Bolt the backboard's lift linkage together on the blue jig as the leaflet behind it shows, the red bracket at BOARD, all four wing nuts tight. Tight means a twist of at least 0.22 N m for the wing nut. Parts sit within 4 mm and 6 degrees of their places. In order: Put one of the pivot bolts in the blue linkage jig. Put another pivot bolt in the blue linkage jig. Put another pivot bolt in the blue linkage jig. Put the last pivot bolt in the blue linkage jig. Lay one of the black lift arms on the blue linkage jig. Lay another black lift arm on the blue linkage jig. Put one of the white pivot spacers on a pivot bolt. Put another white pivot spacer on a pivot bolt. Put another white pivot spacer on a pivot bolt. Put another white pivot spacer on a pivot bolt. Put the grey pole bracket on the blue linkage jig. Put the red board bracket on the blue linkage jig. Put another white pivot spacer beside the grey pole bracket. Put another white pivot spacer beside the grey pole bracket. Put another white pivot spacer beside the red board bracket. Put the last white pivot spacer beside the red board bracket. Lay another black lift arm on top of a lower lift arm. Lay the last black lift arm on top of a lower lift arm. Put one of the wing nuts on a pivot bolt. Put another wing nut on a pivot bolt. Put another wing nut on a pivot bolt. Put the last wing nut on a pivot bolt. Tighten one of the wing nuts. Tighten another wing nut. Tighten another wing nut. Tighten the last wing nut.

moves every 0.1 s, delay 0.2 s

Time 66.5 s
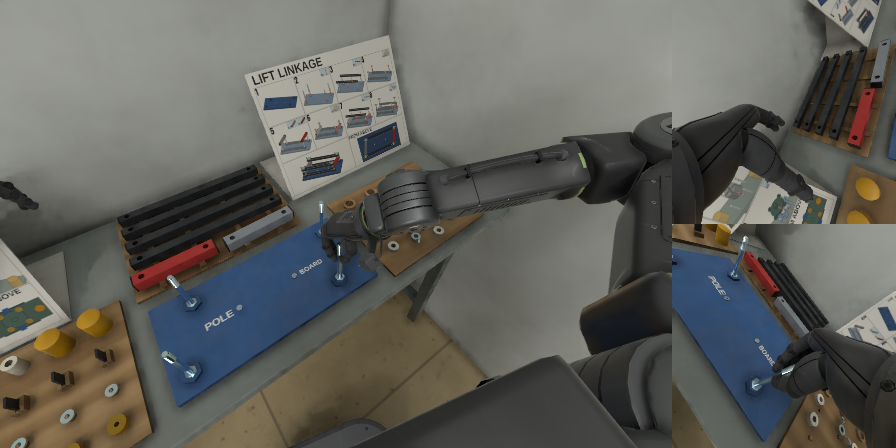C551 R500614322501600496418503558003t513530604i520545604m505546606r492536549l482535544e593553311 L382581312500600500501500400081t513511603i520411604m505411605r492466555l482467550e372538215 E480550

hold
hold
hold
hold
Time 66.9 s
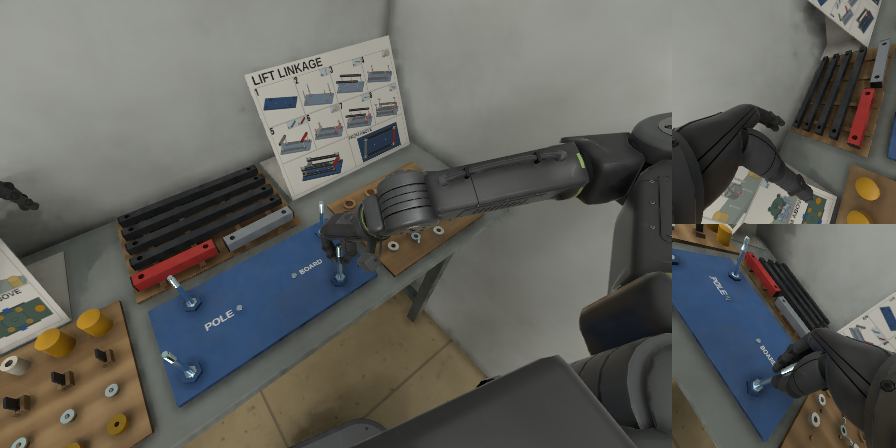C551 R500614322501600496418503558003t513530604i519545605m506546605r492536549l482535544e593553312 L382581312500600500501500400081t513511603i520411604m505411605r492466555l482467550e372538215 E480550

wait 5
R501500500
hold
hold
hold
R501501499504496502500
R501503498507492504500
R501504498506489504500
R501504498503491502500
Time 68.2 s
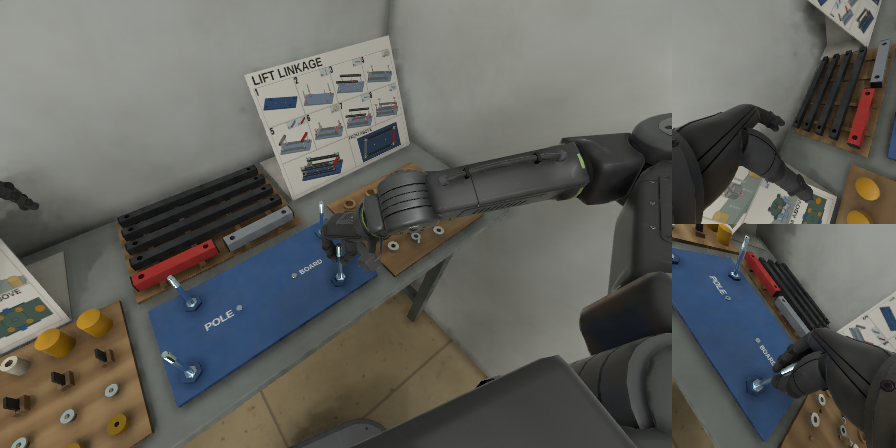C551 R500614322501600497418502557003t513530604i519545605m506546605r492536549l482535544e593553311 L382581312500600500501500400081t513511603i520411604m505411605r492466555l482467550e372538215 E480550

R501504500501499501500
R501503500500507500500
R500503499500506500500
R500503499500501500500
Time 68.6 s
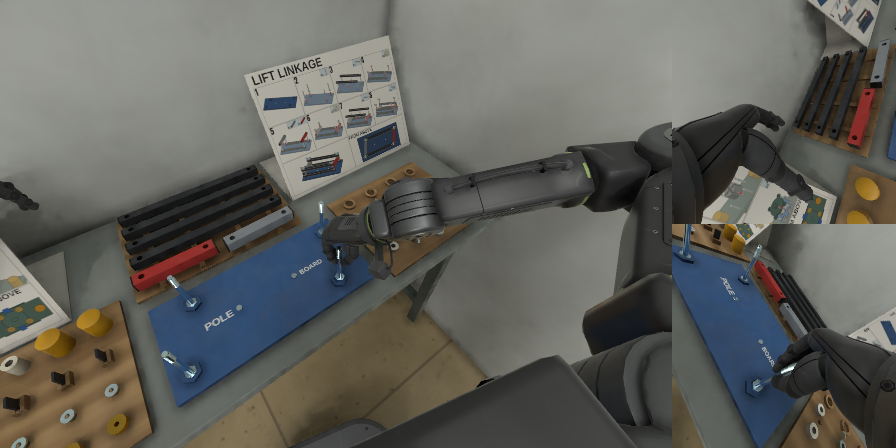C551 R500616322498600502413497549003t513530604i519545605m506546605r492536549l482535544e595555310 L382581312500600500501500400081t513511603i520411604m505411605r492466555l482467550e372538215 E480550

R501503499
R501502499500498500500
R501500499
hold
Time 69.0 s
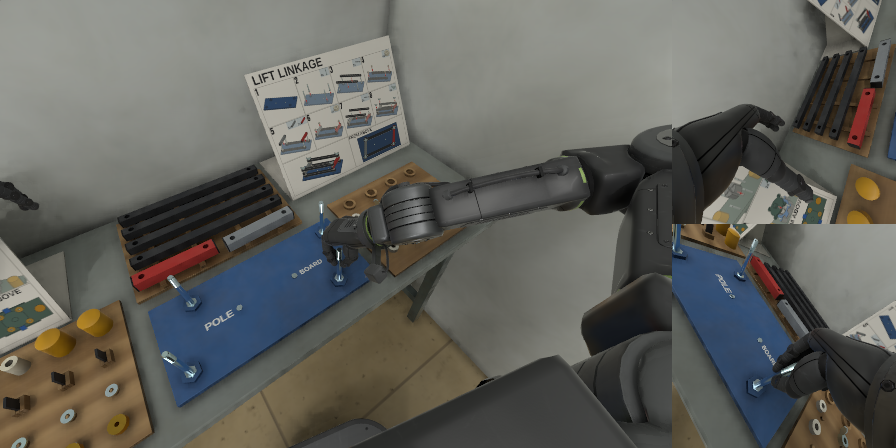C551 R500617322498600502415497552003t513530604i519545605m506546605r492536549l482535544e595556310 L382581312500600500501500400081t513511603i520411604m505411605r492466555l482467550e372538215 E480550

Rt498506499i500499500
hold
Rt499503499m499497499 L507496504501498501500t500495501i500508501m500506500
Rt500500499i500500499m500499500 L518490513501495501500t500489501i500514501m500511500
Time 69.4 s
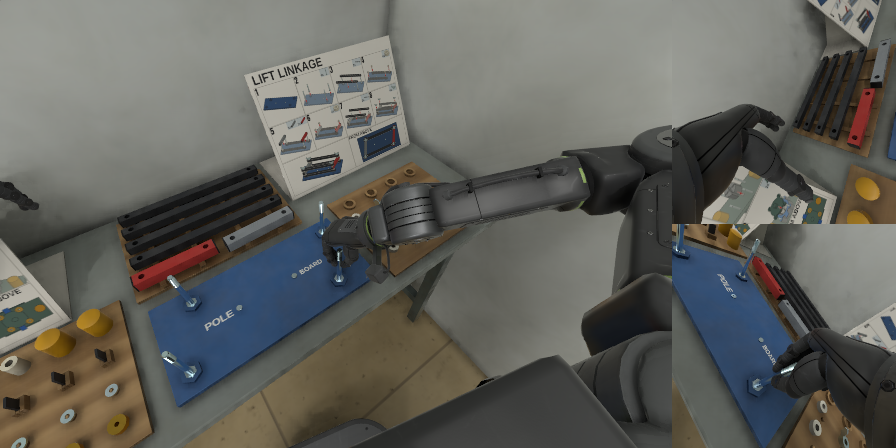C551 R500617322498600502414497551003t513530604i519545605m506546605r492536549l482535544e595556310 L382581312500600500501500400081t513511603i520411604m505411605r492466555l482467550e372538215 E480550

R501498500t500499500i500501500m500501500 L533492526502491501500t500489501i500514501m500512500
R501498500t501498500i500502500m501502500 L547502539503487501500t500487500i500511500m500512500
R501488500i500503500m500503499 L555516546504484501500t500488500i500511500m500512500
R501471499t500498500i500503500m500503500 L559525549505483501500t500488500i500511500m500512500e524481569
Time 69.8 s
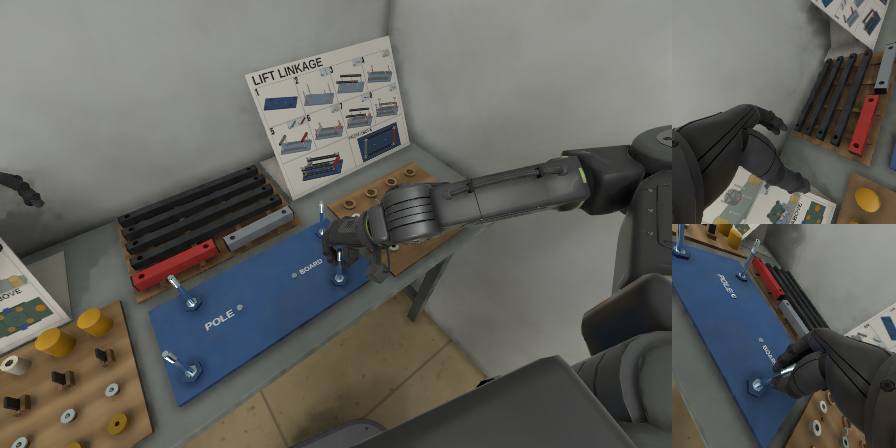C551 R500617322498600502414497551005t512529604i520546605m506546606r492536549l482535544e595556310 L387579316500600501506501400067t513501605i520424605m505420605r492466555l482467550e373535219 E480550

R503452501t500495500i500508500m500507500r500499502l500500501e506477494 L559533548505483501500t500487500i500511500m500512500
R506439505t500495500r500498503 L558538546505483502500t500490500i500505500m500505500
R516440515500501500500t500497500m500505500r500499502l501498503 L555544543505483502500t500497500i500504500m500505500
R530452529500503499500r500500502l500499503 L552549541506483502500t500497500m500504500
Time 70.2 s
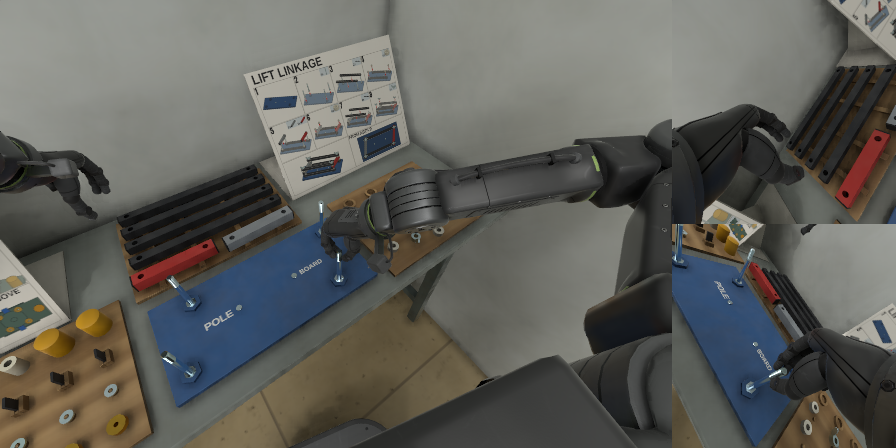C551 R500609322498600502414497552012t513526604i520550605m506551605r492536549l482535544e596552309 L405586332498600504525505403039t513487605i520437606m505435605r492466555l482467550e380528240 E480550

R542469542m499501500r500500502 L546555536506483501500t500497499i500504499m500503499e543529564
R550486550499504499500l500500501 L537559529505484501500t501486497i500508498m500507498r500500498l500500498e541534554
R552499552499504500500r500500502l500500501 L526556519504486501500t500498500i500501500m500501500r500501500l501500500
R552507553500504499500l500500501 L514546510504490501500t500502501i500497501r500500501
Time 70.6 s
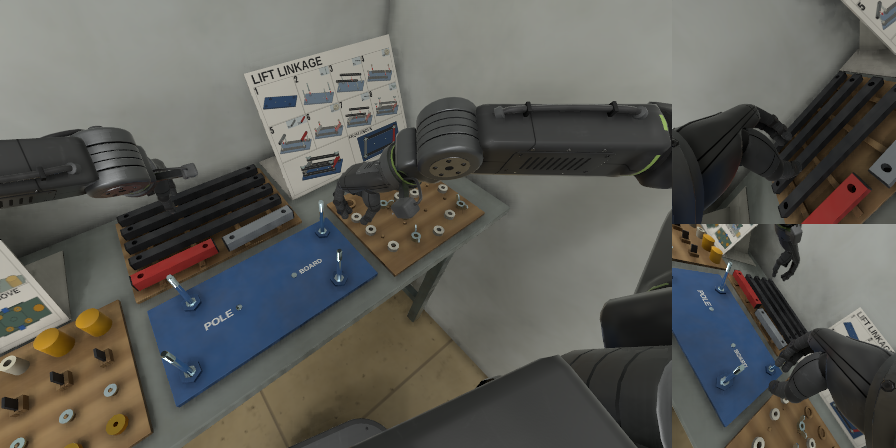C551 R507593329498600502415498553020t513523604i520555605m506555605r492535552l482534547e603546302 L421600345495600507542509410030t513482605i520440606m505440605r492466555l482467550e393533265 E480550

R551514552500504499500r500500502l500500501 L506531504503494501500r500500501l500500501
R550519551500504499500l500500501 L501517500i500498500
R548523548500504499500l501499502 Lm500499500
R544526544
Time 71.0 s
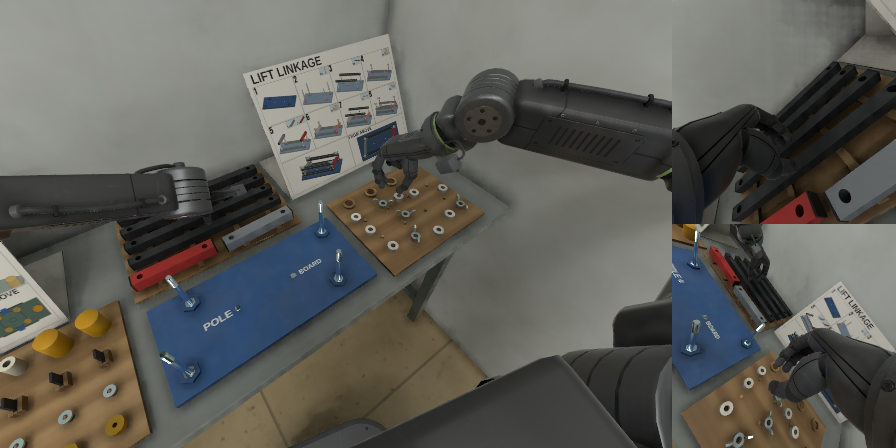C551 R526593349498600500418498557020t513523604i520555605m505555605r492534554l482534548e608549295 L429618352492599511555513418025t513479604i520441606m505441605r492466556l482467550e402543275 E480550

R535527535501503498500
R523526523
R512520512
hold
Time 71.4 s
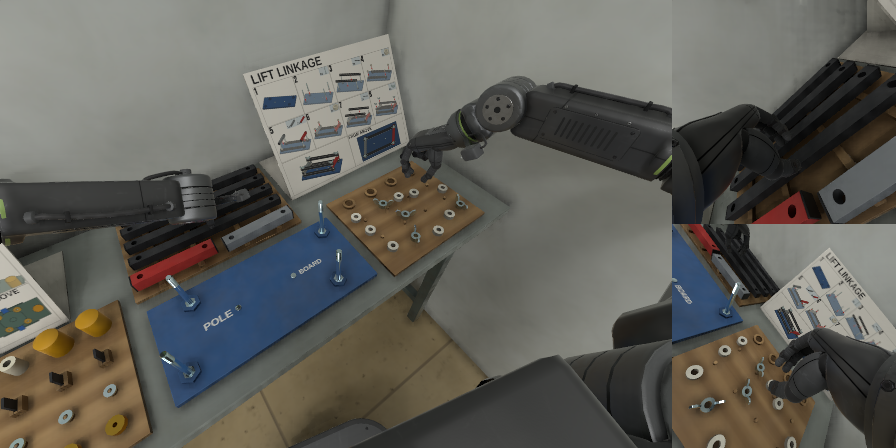C551 R541601364499600500420499560020t513523604i520555605m505555605r492534555l483533550e608552295 L429620352492599511556514418027t513480605i520441605m505441605r492466556l482467550e402545276 E480550

hold
hold
hold
hold
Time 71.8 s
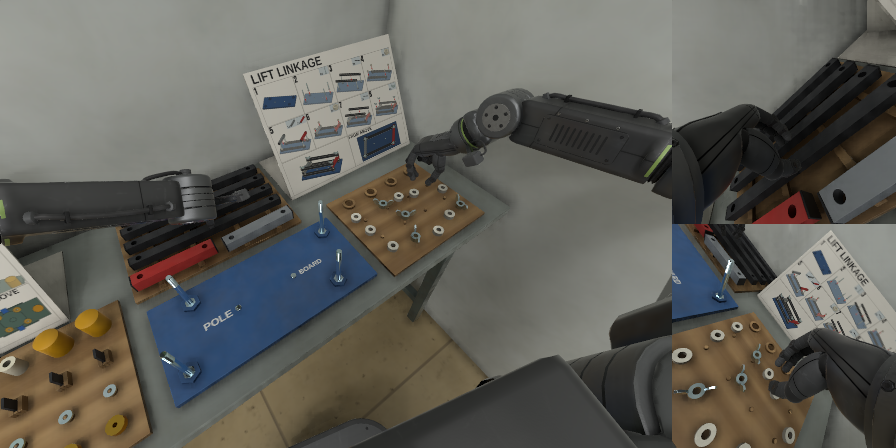C551 R545606368500600500421500561020t513523604i520555605m505555605r492534555l483533550e608553295 L429620352492599511556514418027t513480605i520441605m505441605r492466556l482467550e402544276 E480550

hold
R498499498 L498499499
hold
R498499498
hold
L499500498
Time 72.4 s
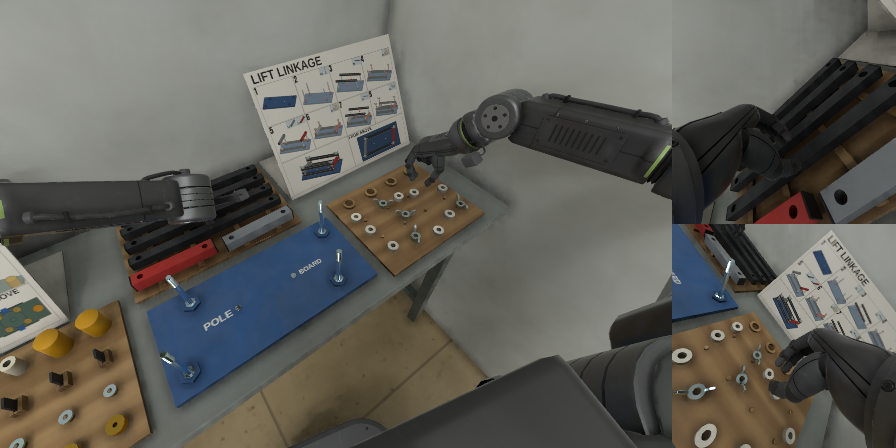C551 R544606368500600501421500561020t513523604i520555605m505555605r492534555l483533550e608553296 L429620352492599511556514418027t513480605i520441605m505441605r492466556l482467550e402545276 E480550

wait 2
L500506498
L500512498
L500517498
L500518498
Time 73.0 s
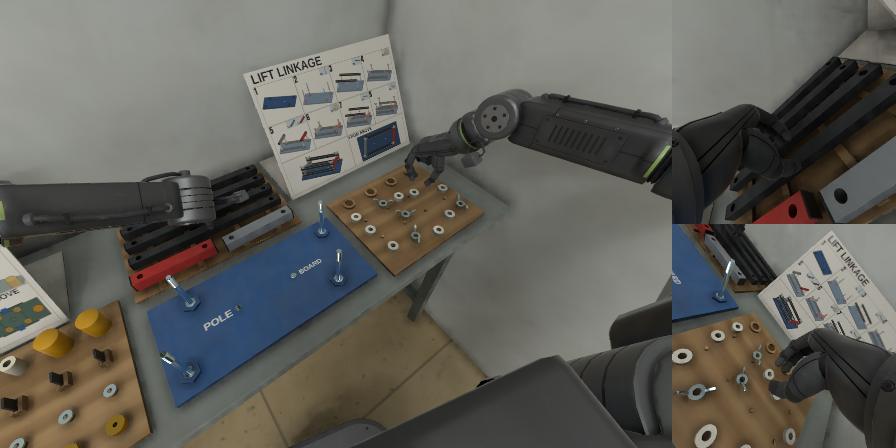C551 R544607368500600501421500561020t513523604i520555605m505555605r492534555l483533550e608553296 L429621352492599511556514418027t513480605i520441605m505441605r492466556l482467550e402545276 E480550

L499515498e504510504
L499513498e504505503
Le503502502
Re498497502
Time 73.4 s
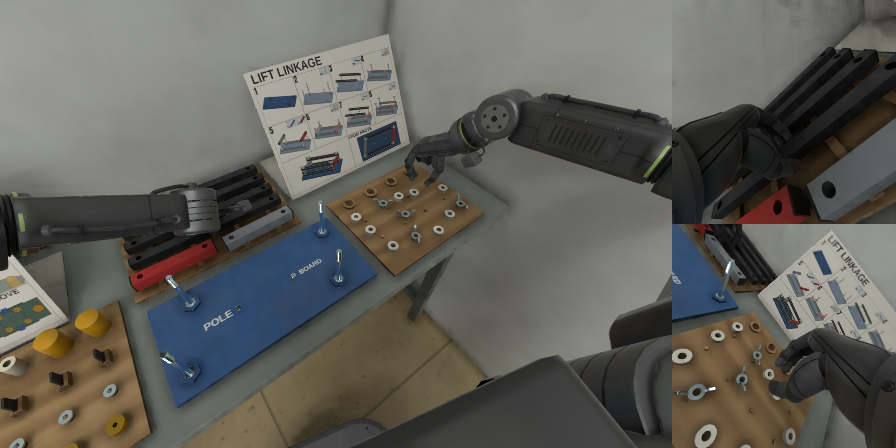C551 R544607368500600501421500561020t513523604i520555605m505555605r492534555l483533550e608553296 L429627352492599511556514418027t513480605i520441605m505441605r492466556l482467550e403549276 E480550

L500500499
hold
hold
hold
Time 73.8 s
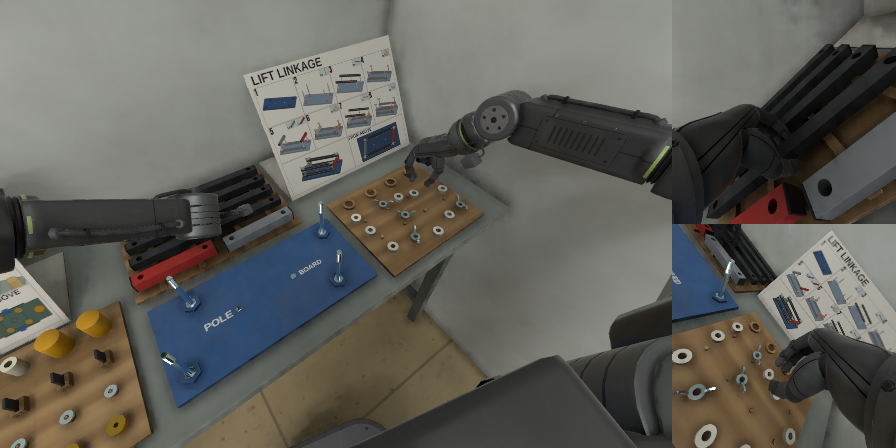C551 R544607368500600501421500561020t513523604i520555605m505555605r492534555l483533550e608553296 L429629352492599511556514418027t513480605i520441605m505441605r492466556l482467550e404549277 E480550

L499500499t500494500i500505500m500505500
hold
Lt500494500m500505500
Lt500495500i500501500m500505500
Lt500497499i500502499m500501499
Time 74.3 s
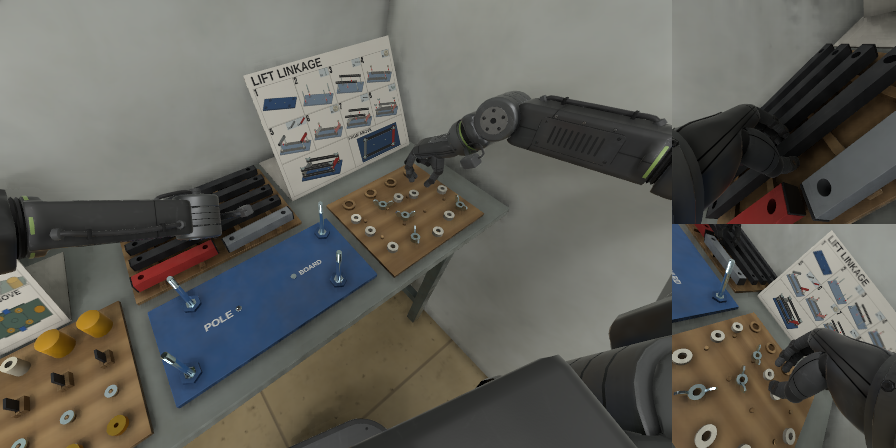C551 R544607368500600501421500561020t513523604i520555605m505555605r492534555l483533550e608553296 L429630352492599511556514418020t513477605i520444605m505444605r492466556l482467550e404550277 E480550

Lt500491497i500505499m500504498r500500499l500500499
L500500499t501486495i499508498m499507497r500500497l501500498
Lt501484495i499509498m499508497
Ll501500498
Lt502484495m500508497r500500498l501500498
Lr500500498
Lr500500498l500500498
L501490498
L502474497r500500498l500500498
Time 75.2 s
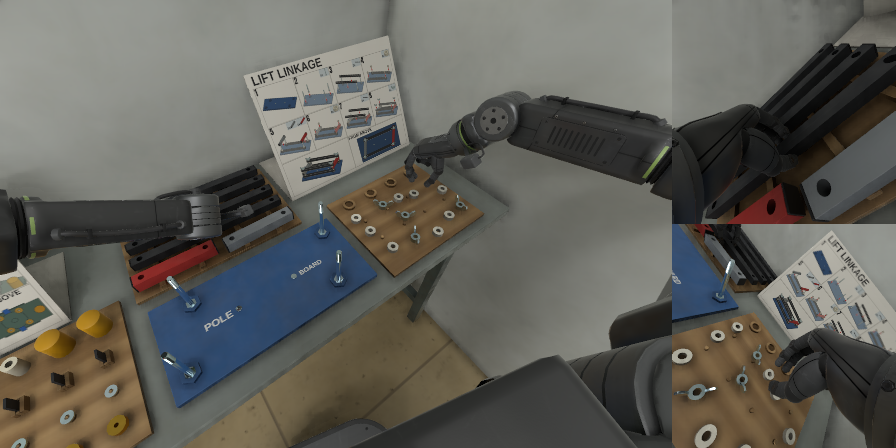C551 R544607368500600501421500561020t513523604i520555605m505555605r492534555l483533550e608553296 L429630352492599511556514418015t513474604i520446605m505446605r492466552l483467547e404550277 E480550

L508457493500500499500
L517447486499499499500
L527446479r500499498l500499499e501468494
L535451474e508466497
